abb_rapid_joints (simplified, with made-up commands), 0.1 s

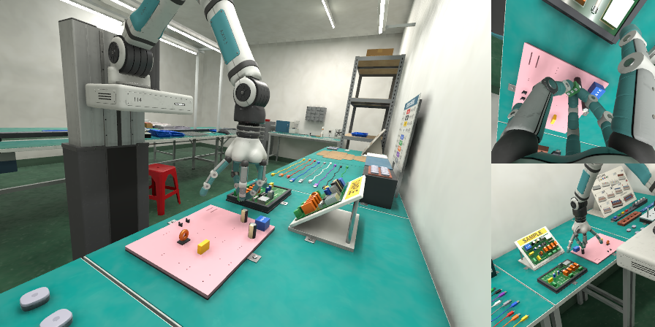R joints 4 47 103 0 31 23, 584 -39 72, 0 0 -100, 89 -45 0, 11, tips 0 -13 147, 98 -31 141, 8 11 147, -8 11 147, -97 -31 140. Torso joints 781. Base. Camera 850 -522 275, -47 86 -22, 86 50 9
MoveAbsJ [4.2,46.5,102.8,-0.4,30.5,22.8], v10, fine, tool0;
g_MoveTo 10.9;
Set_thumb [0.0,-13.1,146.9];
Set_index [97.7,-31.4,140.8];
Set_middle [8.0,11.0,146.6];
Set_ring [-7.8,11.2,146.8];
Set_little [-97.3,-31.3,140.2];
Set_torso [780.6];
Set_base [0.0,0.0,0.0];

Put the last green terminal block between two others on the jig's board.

MoveAbsJ [2.2,45.4,105.1,0.3,29.7,-1.7], v150, fine, tool0;
g_MoveTo 0.0;
Set_thumb [0.0,-7.4,144.1];
Set_index [97.6,-31.4,140.9];
Set_middle [6.6,7.4,144.9];
Set_ring [-6.5,7.3,144.9];
Set_little [-97.4,-31.3,140.2];
